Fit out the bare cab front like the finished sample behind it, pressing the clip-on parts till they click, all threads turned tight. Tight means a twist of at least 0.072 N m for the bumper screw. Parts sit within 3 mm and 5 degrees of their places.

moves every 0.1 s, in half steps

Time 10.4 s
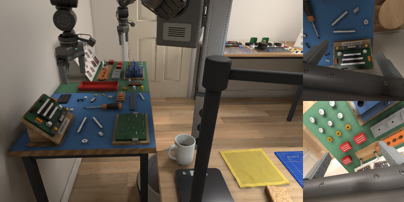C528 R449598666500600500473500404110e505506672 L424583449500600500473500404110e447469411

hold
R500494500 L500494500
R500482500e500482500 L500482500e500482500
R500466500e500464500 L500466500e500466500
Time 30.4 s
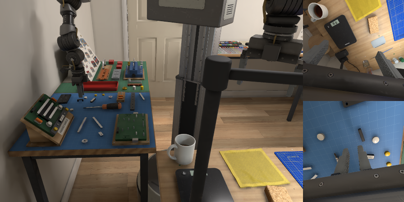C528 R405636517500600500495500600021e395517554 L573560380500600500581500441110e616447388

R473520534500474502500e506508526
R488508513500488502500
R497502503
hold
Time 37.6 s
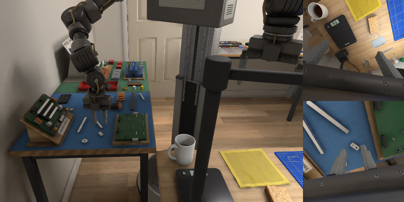C528 R443635445500600500600500490036e419537495 L573560380500600500581500441110e616447388

R418520409500520500500
R436524430500516500500
R458524454500510502500
R479516478
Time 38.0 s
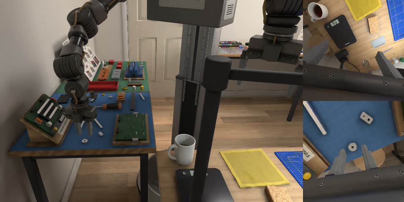C528 R431639432500600501598500480036e429536484 L573560379500600500581500441110e616447388

R493508494498502501500
hold
hold
hold
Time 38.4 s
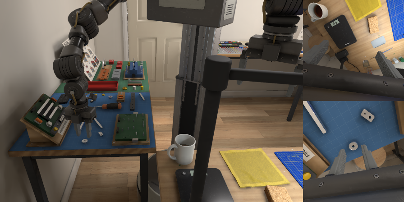C528 R431640432500600500598500480036e430537484 L573560380500600500581500441110e616447388

R500514500
R498528500
R500536500
R500530498
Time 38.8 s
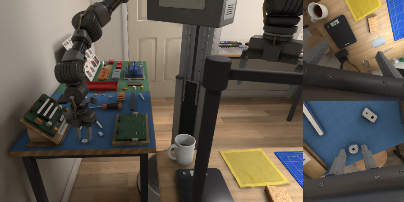C528 R431645432500600500598500480036e434539482 L573560380500600500581500441110e616447388

R500522500
R500514500500500500464
hold
R500502500
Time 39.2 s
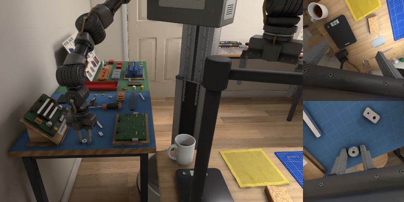C528 R431647432500600500598500480024e437541481 L573560380500600500581500441110e616447388

hold
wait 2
R500498500
R502484500
R508466500
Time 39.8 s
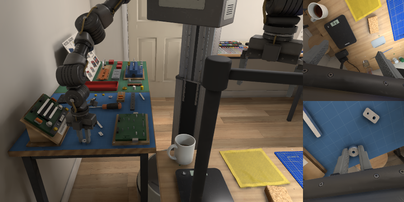C528 R431647432500600500598500480023e436541481 L573560380500600500581500441110e616447388

R530446504e452470519
R558436509
R589448515
R613468517
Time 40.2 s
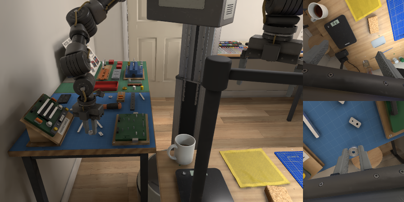C528 R438637433500600499598500480023e428536485 L573560380500600500581500441110e616447388

R627488518
R630496517
R628500516e548524475
R626502518
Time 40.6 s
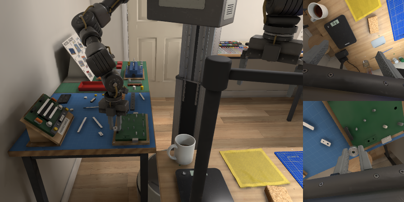C528 R466634437500600500598500480023e434541483 L573560380500600500581500441110e616447388

R608506515
R585512514
R550516507
R522518504
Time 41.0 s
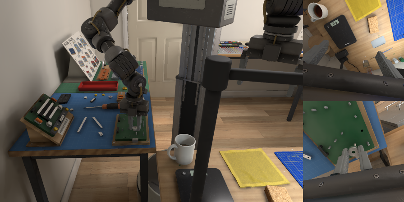C528 R483635440500600500598500480023e444545480 L573560380500600500581500441110e616447388

hold
R500504500
hold
hold
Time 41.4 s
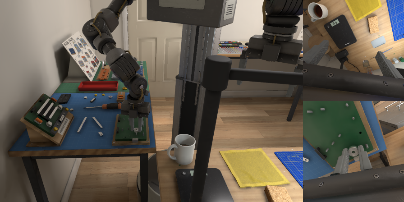C528 R485637440500600500598500480023e444546480 L573560380500600500581500441110e616447388

hold
R500504500502500500500
R498506500
R498508500
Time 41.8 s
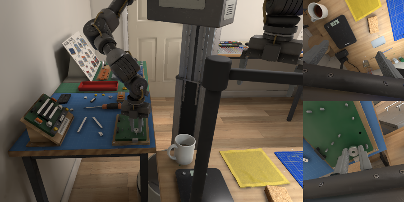C528 R485638440500600500598500480023e445546479 L573560380500600500581500441110e616447388

R498508501
R500510502
R500510500
R500510500
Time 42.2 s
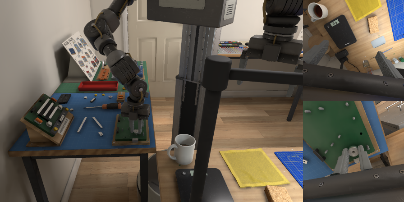C528 R484640440500600501598500480023e446547480 L573560380500600500581500441110e616447388

R500510500
R500512500
R500510500
R500506500
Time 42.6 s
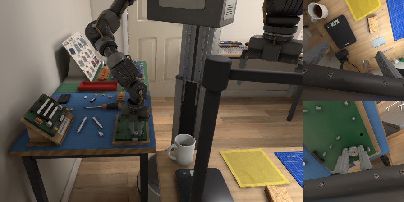C528 R484642440500600501598500480023e447548480 L573560380500600500581500441110e616447388

hold
hold
R500504500500500500510
R500504500500500500507
hold
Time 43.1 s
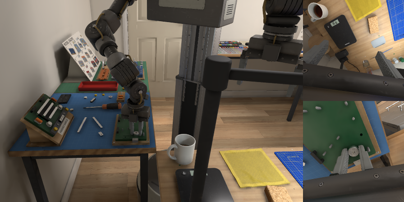C528 R484642440500600501598500480030e447548480 L573560380500600500581500441110e616447388

hold
R500492500
R500480500
R497466505
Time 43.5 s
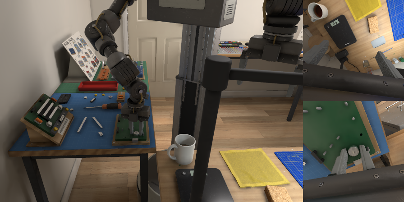C528 R485641440500600501598500480030e446547480 L573560380500600500581500441110e616447388

R494460515
R485466535500498500500e459484514
R471482565500494500500e440478526
R456494592500492500507e425486549
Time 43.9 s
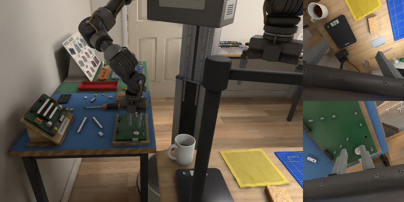C528 R482635444500600500598500481030e438544483 L573560379500600500581500441110e616447388

R451500609500492500500e422496569
R448500615500492500500
R447502618502490500500
R447502618502490499500
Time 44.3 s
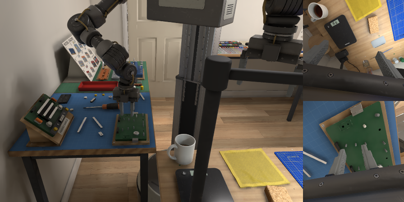C528 R471634468499600500599501488037e423544498 L573560380500600500581500441110e616447388

R449500619500492498500
R449500617500492500500e438488604
R449500617500492500500
R448500615500492500500
